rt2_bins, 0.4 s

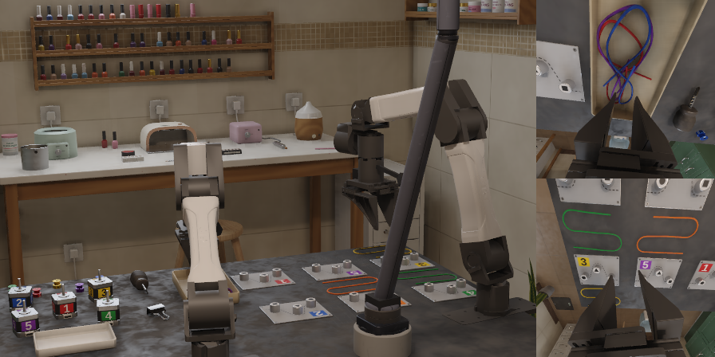R 354 -244 919, -1 0 -100, -10 99 0, 40. L 484 140 838, 4 -1 -100, 22 98 0, 30. Camera -1192 821 1405, 87 -44 -20, -45 -89 -2

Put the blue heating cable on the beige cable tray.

0 128 128 128 128 128 128 119 105 163 189 120 104 129 152
